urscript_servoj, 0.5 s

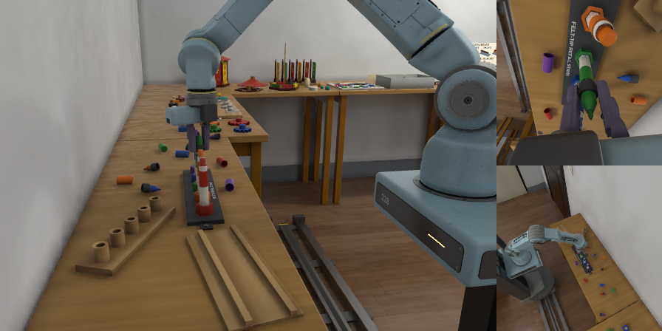R joints 44 43 29 100 -42 51 -127, 541 -215 118, 0 0 -100, 92 39 0, 20. Torso joints 494. Base. Camera 589 703 361, -15 -94 -30, -99 16 0
servoj([0.7628, 0.7515, 0.5070, 1.7496, -0.7320, 0.8943, -2.2137])
rq_move(183)
set_torso([0.494])
set_base([0.000, 0.000, 0.0000])

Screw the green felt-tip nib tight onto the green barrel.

servoj([0.7228, 0.7382, 0.4499, 1.7548, -0.6729, 0.8709, -1.9977])
rq_move(255)
set_base([0.000, 0.000, -0.0001])
